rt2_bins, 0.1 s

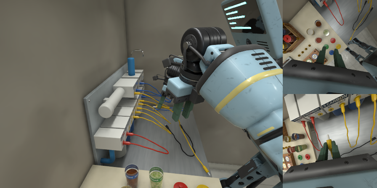R 526 -101 298, 37 22 -90, -1 -97 -23, 13. L 450 273 458, 14 -21 -97, -82 -57 0, 26. Base. Camera 496 688 693, 15 -91 -38, -99 -15 -3

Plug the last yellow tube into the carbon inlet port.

0 138 127 114 128 128 128 254 128 128 128 128 128 128 195 128 128 128
